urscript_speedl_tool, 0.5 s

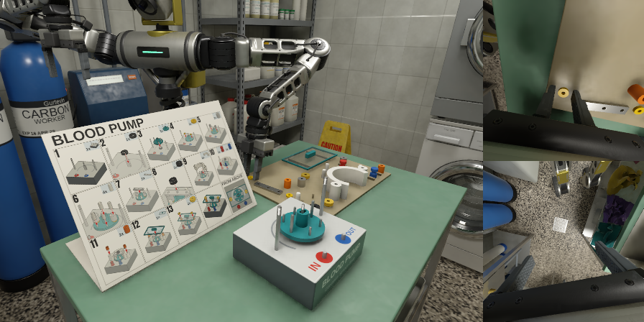R -505 126 918, 0 100 0, 96 0 -29, 110. L 35 418 856, -10 99 -11, 72 0 -69, 30. Base. Camera 440, 0 40 92, 100 -1 0

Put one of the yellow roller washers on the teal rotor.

speedl(in_tool([0.000, 0.000, 0.000, 0.00, 0.00, 0.00]), a=5) # right
rq_move(0) # right
speedl(in_tool([0.000, 0.000, 0.001, 0.00, 0.00, 0.00]), a=5) # left
rq_move(255) # left
set_base([0.000, 0.000, 0.000])
